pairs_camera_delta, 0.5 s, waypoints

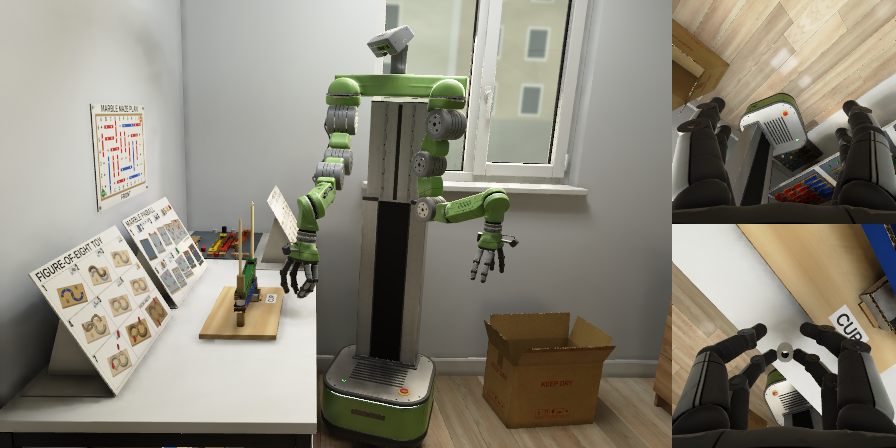R -114 199 1475, -16 99 5, -80 -16 58, 36, tips 18 -26 147, 18 26 146, -18 17 149, -18 -15 149. L 525 169 1706, -4 97 22, -66 14 -74, 126, tips 18 74 147, 18 -74 147, -18 -74 147, -18 74 147. Base. Camera 1350, 4 -97 -22

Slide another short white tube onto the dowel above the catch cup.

R: position x=-1 y=-1 z=+2 grip=+1 thumb thumb_x=+0 thumb_y=+0 thumb_z=+0 index index_x=+0 index_y=+0 index_z=+0 middle middle_x=+0 middle_y=-13 middle_z=-4 ring ring_x=+0 ring_y=+13 ring_z=-4 | L: position x=+0 y=+0 z=+0 rotation rx=-0.1 ry=+0.0 rz=+0.0
